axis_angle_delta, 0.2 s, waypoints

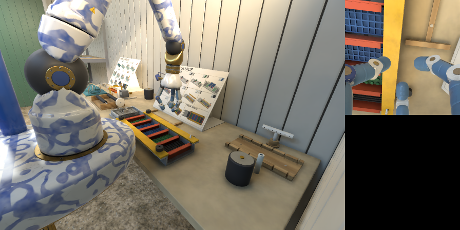R 441 90 115, -6 3 -100, 91 -40 -6, 37, tips 0 -26 146, 23 13 146, -23 13 146. Base. Camera 28 -426 348, 60 71 -38, 77 -63 4

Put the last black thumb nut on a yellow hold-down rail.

position: 2.1 -11.0 -3.3; rotation: -0.02 0.05 1.00 64.7; gripper: 3.6; thumb: 0.0 0.0 0.0; index: -0.1 -0.1 0.0; middle: 0.0 0.0 0.0
base: 0.0 0.0 0.0
